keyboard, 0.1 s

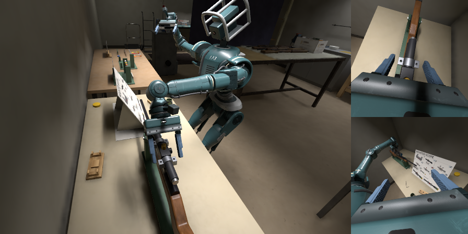R -59 158 1242, -16 36 -92, -97 8 21, 110. L 1 396 376, 22 76 -62, -94 0 -33, 74. Base. Camera 629, 4 55 83, 100 -7 0

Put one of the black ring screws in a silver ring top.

L> a2 r9 w8 e1
